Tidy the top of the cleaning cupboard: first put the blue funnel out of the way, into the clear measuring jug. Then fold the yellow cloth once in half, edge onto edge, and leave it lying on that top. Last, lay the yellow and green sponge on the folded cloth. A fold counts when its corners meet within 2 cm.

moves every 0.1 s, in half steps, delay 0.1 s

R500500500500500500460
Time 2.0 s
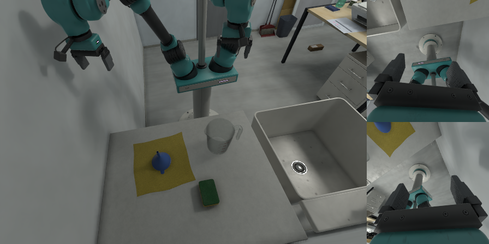C553 R414588386500600501402499518094 L543595402500600499402500518094

R510510493497498500460
R523526483492494500460
R539546471486490500460
R555562461483488500467
R565572454482488499500
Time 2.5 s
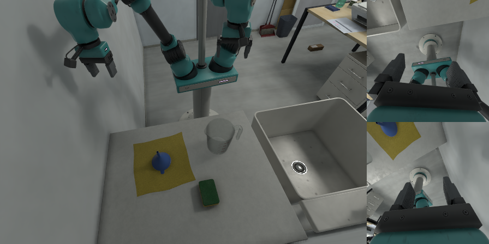C553 R422598380500600492401501512055 L543595402500600499402500518094

R569580450480488500500
R573584449480486500500
R575586447479486499500
R572584447479486499500
R570588443480486500500
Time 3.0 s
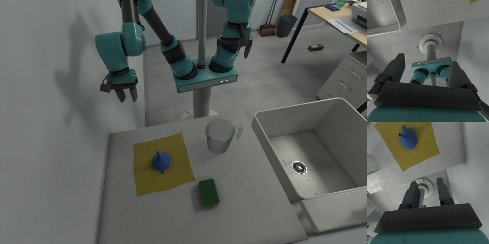C553 R442621365502596474400502499040 L543595402500600499402500518094

R565590440480486500500
R558590439480488500500
R548590440482490499500
R539590437483488500500
R524578445486492500500
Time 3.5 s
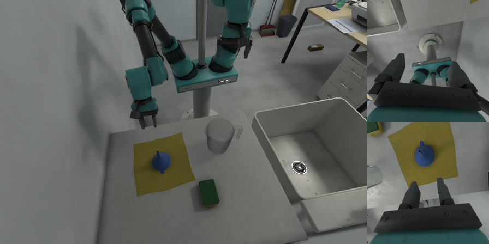C553 R456645349506591458401500487040 L543595402500600499402500518094

R512564453492496500500
R503540469
R500516486
hold
hold
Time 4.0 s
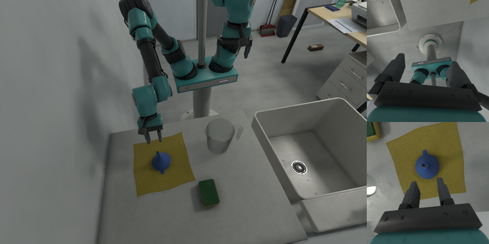C553 R458655342507589455401500485040 L543595402500600499402500518094

R503512483
R508526466
R512536456
R511536455
R510536462
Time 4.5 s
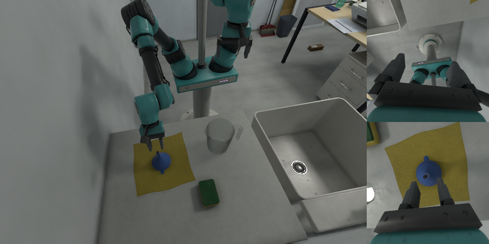C553 R460662333507589455401500485040 L543595402500600499402500518094

R505526475
R503512486
hold
hold
R500502500500500500469
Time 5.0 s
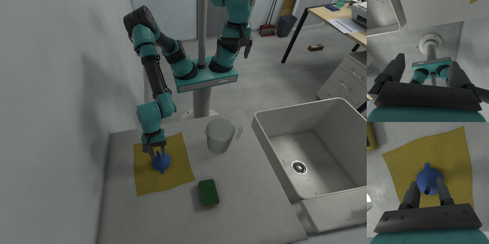C553 R461665330507589455401500485040 L543595402500600499402500518094

R500500500
hold
hold
hold
hold
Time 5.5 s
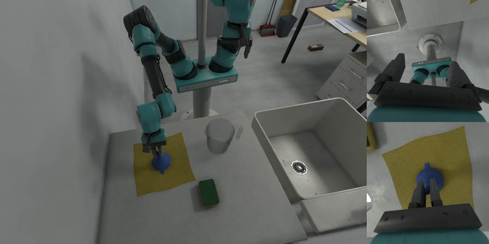C553 R461665330507589455401500485013 L543595402500600499402500518094

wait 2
R500480503 L520500514
R501456507501500499500 L543500528
R503428511506500500500 L567498543
R504414513511500503500 L577500550
R514394517514498503500 L585498556
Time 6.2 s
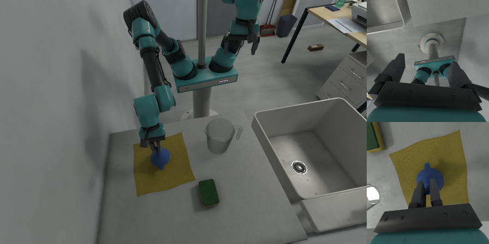C553 R462651332506591459401500485013 L556595410499600499402500518094

R527388518517500503500 L581500552
R547392518517500503500 L568500545
R567400518517500503500 L554500534
R586422518517500503500 L528498517
R603444518518500504500 L507500504
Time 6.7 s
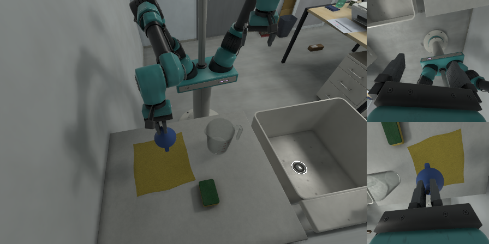C553 R477623337504596474401500485013 L572595420500600499402500518094

R613466513520500503500 L500500500
R622484510518500501500
R622500510517500503500
R622506510514500503500
R617512509514500503500
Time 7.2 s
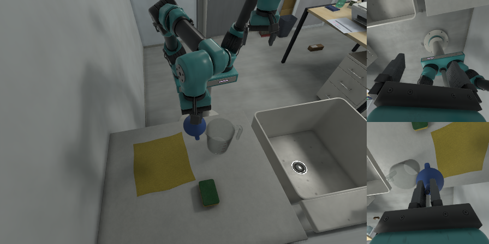C553 R509619340501599490401500485013 L572595420500600499402500518094

R609512506513500501500
R588510505508500500500
R565506505
R537502503
hold
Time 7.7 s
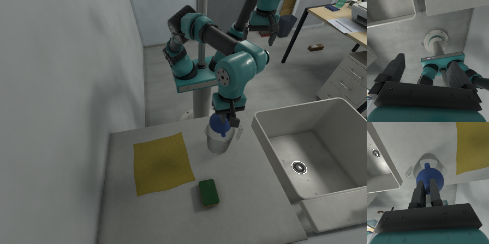C553 R531621342500600496401500485013 L572595420500600499402500518094

hold
hold
R499520499
R499544499
R499562499
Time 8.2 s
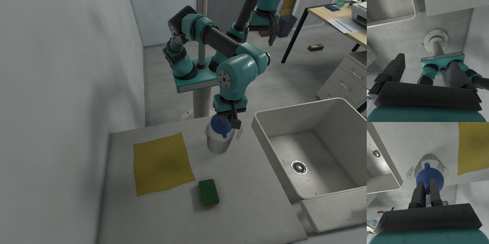C553 R531626341501600496401500485013 L572595420500600499402500518094

R500572500
R500576500
R500574500
R500566500
R500556500
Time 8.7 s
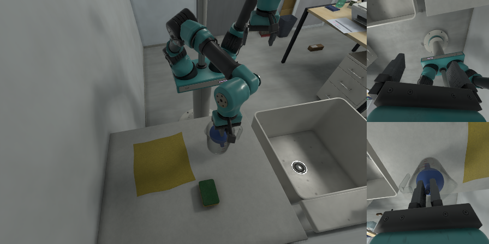C553 R531646341501600496401500485013 L572595420500600499402500518094

R500548500
R500538500
R500528500
R500522500500500500510
R500512500500500500509
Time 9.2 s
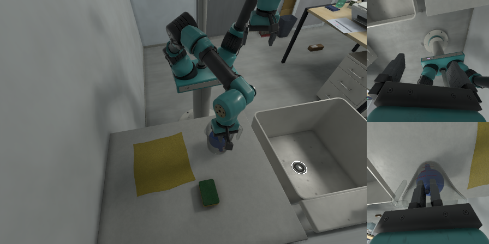C553 R531656341501600496401500485018 L572595420500600499402500518094

hold
hold
hold
hold
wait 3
R500476500
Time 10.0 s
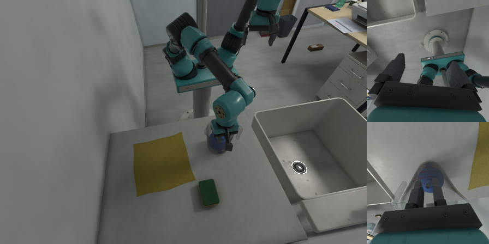C553 R530656341501600496401500485022 L572595420500600499402500518094

R497452500
R483432500
R462426502
R427436506500504500500
R400460508500512500540
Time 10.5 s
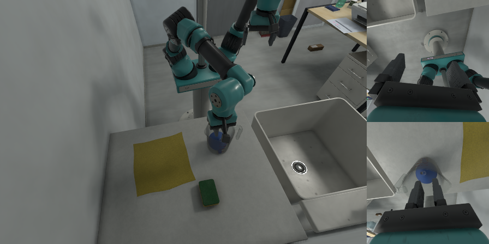C553 R522640342501600496401500486022 L572595420500600499402500518094

R384484509501528499500
R386506511503544500500
R386528511503556500500
R390542509501560499500
R398554506501562499500
